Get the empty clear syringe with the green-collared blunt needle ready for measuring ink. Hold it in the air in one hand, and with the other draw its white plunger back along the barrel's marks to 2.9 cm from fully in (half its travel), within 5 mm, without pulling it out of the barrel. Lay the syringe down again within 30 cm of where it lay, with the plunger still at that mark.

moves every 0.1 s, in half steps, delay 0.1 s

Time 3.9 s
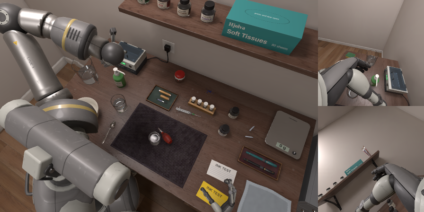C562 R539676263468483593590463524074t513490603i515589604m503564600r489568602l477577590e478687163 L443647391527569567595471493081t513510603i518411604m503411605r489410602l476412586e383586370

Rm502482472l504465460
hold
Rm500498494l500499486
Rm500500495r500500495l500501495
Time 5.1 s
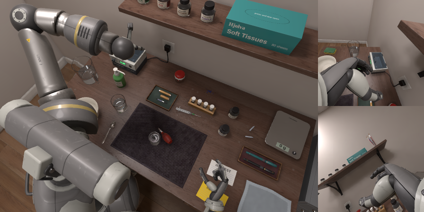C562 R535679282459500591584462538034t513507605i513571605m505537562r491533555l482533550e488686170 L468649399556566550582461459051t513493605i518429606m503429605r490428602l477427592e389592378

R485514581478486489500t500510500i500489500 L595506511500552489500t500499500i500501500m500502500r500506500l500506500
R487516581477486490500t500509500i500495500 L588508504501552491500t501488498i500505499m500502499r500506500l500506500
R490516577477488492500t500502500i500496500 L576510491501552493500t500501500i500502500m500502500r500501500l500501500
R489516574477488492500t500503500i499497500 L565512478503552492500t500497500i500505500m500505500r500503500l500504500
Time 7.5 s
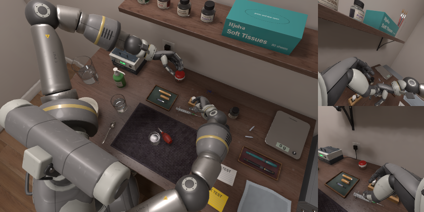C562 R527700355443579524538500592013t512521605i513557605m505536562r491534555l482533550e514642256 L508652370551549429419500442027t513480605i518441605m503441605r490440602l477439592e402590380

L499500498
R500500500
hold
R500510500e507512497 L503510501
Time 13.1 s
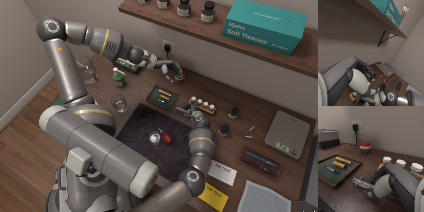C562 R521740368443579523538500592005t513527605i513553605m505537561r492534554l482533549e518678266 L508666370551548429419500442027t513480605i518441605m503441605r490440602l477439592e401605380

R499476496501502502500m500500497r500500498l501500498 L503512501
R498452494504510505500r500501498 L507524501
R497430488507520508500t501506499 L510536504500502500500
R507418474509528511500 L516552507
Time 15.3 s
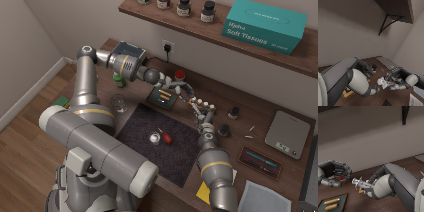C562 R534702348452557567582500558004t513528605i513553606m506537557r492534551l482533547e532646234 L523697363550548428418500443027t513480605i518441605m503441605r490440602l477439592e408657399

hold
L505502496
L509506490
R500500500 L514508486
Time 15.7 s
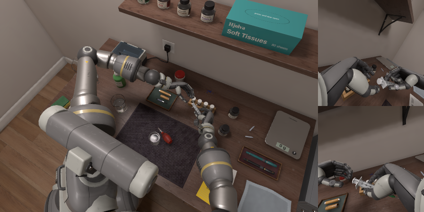C562 R534702348452557567582500558004t514528605i513552606m506537557r492534551l482533547e532646234 L524697362550548428418500443027t513480605i518441605m503441605r490440602l477439592e408658399

L517508483
L516506481
L513506484
L508504488
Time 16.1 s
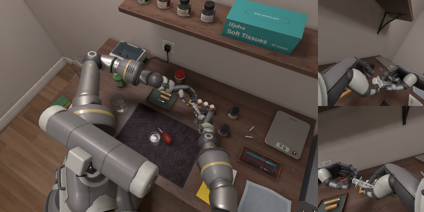C562 R534702348452557567582500558004t514528605i513552606m506537557r492534551l482533547e532646234 L527699358550548428418500443027t513480605i518441605m503441605r490440602l477439592e411666399

L506502493
L503502497
hold
hold
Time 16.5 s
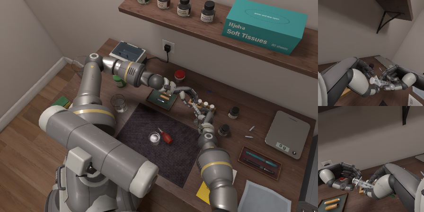C562 R534702348452557567582500558004t514528605i513552606m506537557r492534551l482533547e532646234 L528699357550548428418500443027t513480605i518441605m503441605r490440602l477439592e412669398

Lt500497500i500502500m500501500r500502500l500502500
Lt500494500i500505500m500504500r500505500l500505500
Lt500494500r500505500l500505500
Lt500495500i500505500m500504500r500505500l500505500
Lt500495500i500505500m500504500r500505500l500505500
Lt500495500i500505500m500504500r500505500l500505500
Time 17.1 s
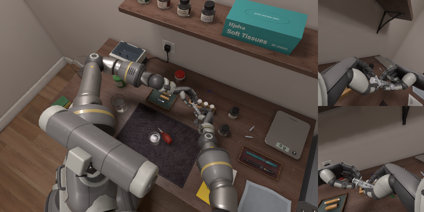C562 R534702348452557567582500558004t514528605i513552606m506537557r492534551l482533547e532646234 L528699357550548428418500443017t513475605i518446605m503445605r490445602l477444592e412669398

Lt500495500i500505500m500504500r500505500l500505500
Lt500495500i500505500m500505500r500505500l500505500
Lt500500499i500506500m500505500r500505500l500505500
Lt500497499i500502499m500501500r500505500l500505500
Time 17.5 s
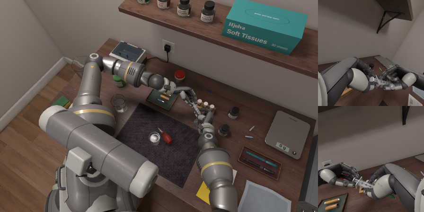C562 R534702348452557567582500558004t514528605i513553606m506537557r492534551l482533547e532646234 L528699357550548428418500443008t513471605i518451606m503449605r490451602l477450592e412669398

Lt501490497i500504498m500500499
Lt502482494i499505497m500501498
L500498500t502479492i499508497m500504498
L500496500t501485495i499507498
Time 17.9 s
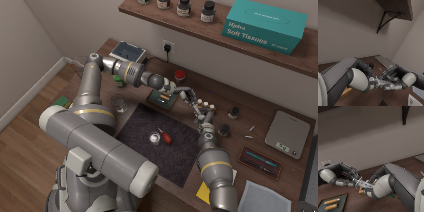C562 R534702348452557567582500558004t514528605i513553606m506537557r492534551l482533547e532646234 L528699357550548428418500443005t513468604i518453605m503449605r490456602l477455592e412669398

L502492499t499493497i500506498m501506497
Rt499505499i500493498 Lm501507497
L500498500
Lt498492497m500507497
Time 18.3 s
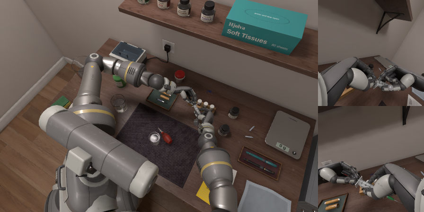C562 R534702348452557567582500558004t515528605i513552606m506537557r492534551l482533547e532646234 L528698357550548428418500443000t514464603i518455604m503450605r490456602l477455592e413669398

Lt499490496i499504498
Rt499509498i501492498 Lt499487494i499506497m500507496
Rt500515495i503486495l500501499 Lt500486494m501508496
Rt501522491i504479491m500500498r500501498 Lt500486494m501509496
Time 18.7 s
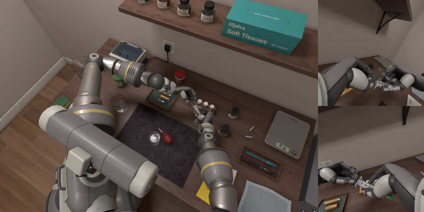C562 R534702348452557567582500558004t514527605i513552606m506537557r492534551l482533547e532646234 L528698356550548428418500443000t514463603i517457603m503450605r490456602l477455592e413669398

Rt500523491i504477490l500500498 Lm501510495
Rm500500497r500500498l500500498
Rr500500498 Lt499488495i500506498
Rm500501498
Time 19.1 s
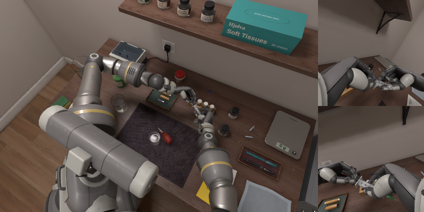C562 R534702348452557567582500558002t515529605i513552605m506537555r492535549l482534545e532646234 L528698356550548428418500443000t513462603i517457603m502450605r490456602l477455592e413669398

Ri504477489l500501499
L499500503
Rr500501499l500501499
L498500505
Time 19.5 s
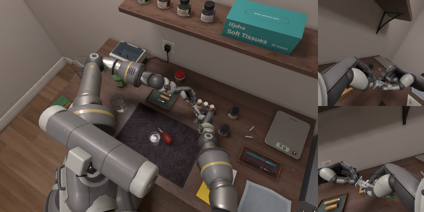C562 R534702348452557567582500558003t514529605i513551605m506538553r492535548l482535543e532646234 L528698356550548428418500443000t513463603i518460603m502450605r490456602l477455592e413669398

L496498506
L497496508
L496496510
L494494511
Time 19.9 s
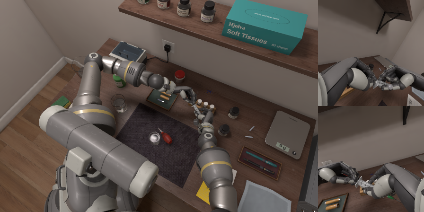C562 R534702348452557567581500558003t514529605i513551605m506538553r492536547l482535543e532646234 L528698357550548428418500443000t512463603i518460603m502450605r490456602l477455592e412668398

L493494514
L493492514
L491492516
L490492517i499504498m502511494r500501500l500501500
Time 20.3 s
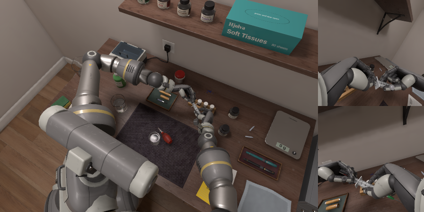C562 R534702348452557567581500558003t515529605i513551605m506538553r492536547l482535543e532646234 L527697359550548428418500443000t512463603i518461603m502450605r490456602l477455592e411665399

L488492518
L490492517
L491492514
L494494511
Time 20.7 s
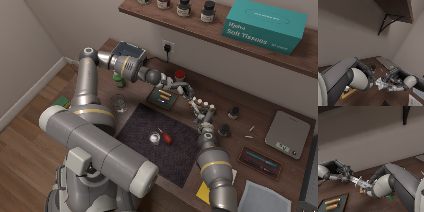C562 R533702348452557567581500558003t514528605i513551605m506538553r492536547l482535543e532646234 L525696362550548428418500443000t512463603i517461602m504450605r490457602l477456592e409660399

L495496509
hold
hold
hold
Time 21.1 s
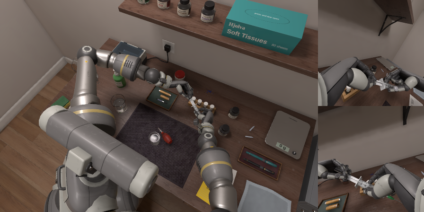C562 R534702348452557567581500558003t514528605i513550605m506538553r492536547l482535543e532646234 L524695363550548428418500443000t512463603i517461602m504450605r490457602l477456592e408657399

L500500500
hold
hold
hold
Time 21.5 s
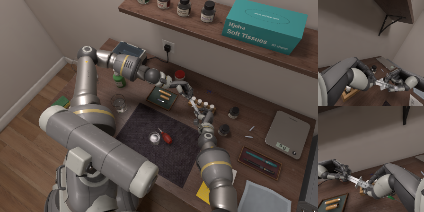C562 R534702348452557567582500558003t514528605i513550605m506538553r492536547l482535543e532646234 L524695363550548428418500443000t512463603i517461602m504450605r490457602l477456592e408658399

Rt500523490i504480491m500500499 Lt501489496i500503499m500511495
Rt499518493i503484494 Lt501495498i500501499m500505498
Rt498515495i502487496 Lt500501500i500499500m501500500
Rt499513496i502489497 Lt499502499i500498500m500499500r500499500l500499500
Rt499511497i502490497 Lt498503500i501497501
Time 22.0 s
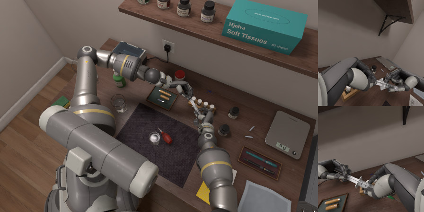C562 R534702348452557567582500558004t513528605i513551605m506538552r492536547l482535543e532646234 L524695363550548428418500443000t513464603i517461602m504449605r490457602l477456592e408658399

Rt499510497 Lt498503499i501496500m500499499r500498500l500498500
Rt499509497i501491497 Lt499503499i501495500m500499499r500497500l500497500
Rm500500501 Lt500508500i500490501m501495499r500493500l499493500
Rt499507498i500494498r500500501l500500501 Lt501513501i500485503m500491500r500491500l500489500
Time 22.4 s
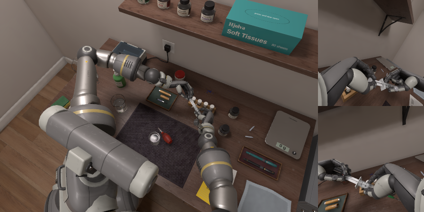C562 R534702348452557567582500558004t513528605i514551605m506538552r492536547l482535543e532646234 L524695363550548428418500443005t511469603i518457602m504446605r490455602l477453592e408657399

Rt500506498m500500503r500499502l500499502 Lt501512501i500487503m500491500
Lt501507501m499496500r500492500l500492500
Rm500499503r500499502l501499502 Lt501502501m499501500r500494500l500495500
Rt502507499i501495499 Lt501501500i500497500m500502500r500494500l500495500
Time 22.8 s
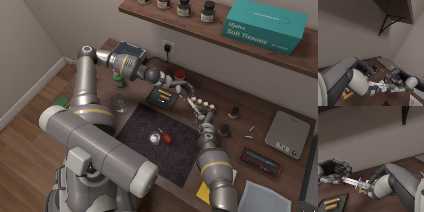C562 R534702348452557567582500558005t511527605i513552605m506537555r492535549l482534545e532646234 L524695363550548428418500443028t512481604i518443605m504438605r490445602l477442592e408657399

L493496509t500504500i500494500m500498500r500493500l500494500
L484488524t500507500i500491500m500493500r500491500l500492500
R498502501499498498500 L474484536500498500500t500508500i500492500m500492500r500491500l501493500
R497504503497496497500 L480484532l500494500e520378490
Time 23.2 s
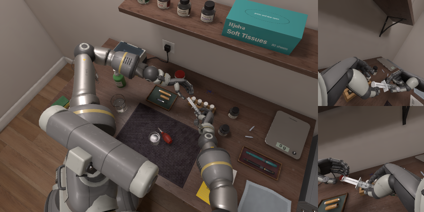C562 R534702348452557567581500558004t512528605i513553606m506536556r492535550l482534546e532646234 L521693367550548428418500443037t512485604i518436605m503436605r490436602l477434592e407653399

R496506506497494497500 L494486513e545376484
R498506505497494497500 L502488506500502500500l500498500e543412485
R499508503497494497500 L496488510
R496504506499494496500 L489486515
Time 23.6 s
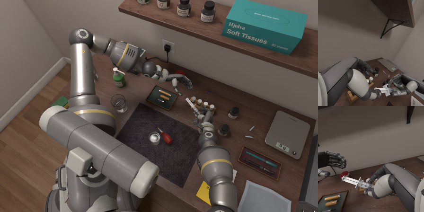C562 R533704348451560563579500561004t512528605i513553606m506536556r492535550l482534546e531645236 L520690370550548428418500443044t512489604i518432605m504432605r490431602l477430592e413630396

R493508505499494496500t502505498i500493498m500500501r500500501 L489486515
R489526515493486494500 L489474520
R475550534489476489500 L483450526
R464570545488470486500 L483442526
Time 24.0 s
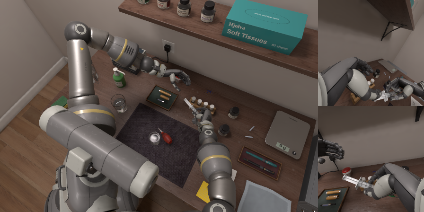C562 R531708351448564557573499568004t513528605i513552606m506536557r492535551l482534546e531645239 L517685374550548428418500443045t512489604i518432605m504432605r490431602l477430592e415620392

R468588543487470484500 L489448520
R478590537487468484500 L494462513
R487582527488468486500 L495476509
R496566517490474487500t501507498 L497486503
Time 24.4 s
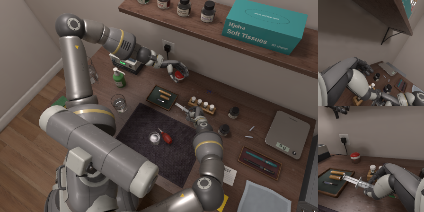C562 R525727359445575537554499584004t513527605i513552606m506536557r492535551l482534546e526654256 L514675378550548428418500443045t512489604i518432605m504432605r490431602l477430592e416606384

R499554509492482490500t501508498i501493498m500501499r499500499e482546531
R502540506495490493500t501507498e489540515
R501526504t501506499i501494499e494528507
R501514502499500498500e496516501
